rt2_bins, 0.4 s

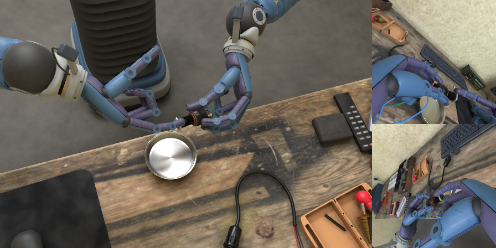R 852 -14 1078, -16 98 -9, 83 8 -55, 85, tips 15 -27 139, 16 112 142, 6 34 81, -9 31 70. L 891 42 1023, 36 -93 -11, -91 -37 20, 28, tips 14 -24 145, 25 -65 142, 5 -68 143, -9 -36 57. Camera 1210 -128 1658, -42 19 -89, 31 95 6

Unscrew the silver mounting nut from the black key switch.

0 113 126 117 139 129 115 70 128 128 128 128 127 129 128 128 128 128 128 128 128 128 128 128 128 128 227 128 128 128 128 128 128 128 128 128 128 128 128
